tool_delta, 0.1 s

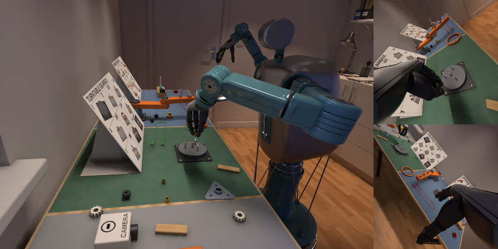R 259 147 1441, 0 100 0, -88 0 -47, 96, tips 15 -12 123, 24 105 124, 6 106 125. L 47 307 679, 0 100 0, 50 0 -87, 3, tips 16 -36 125, 24 -53 125, 6 -55 126. Base. Camera 440, 2 38 92, 100 -5 0

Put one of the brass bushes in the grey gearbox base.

R500500500t500500500i500500500m499500500 L504469515500500500497t499495499i499501499m500504498 B500500500
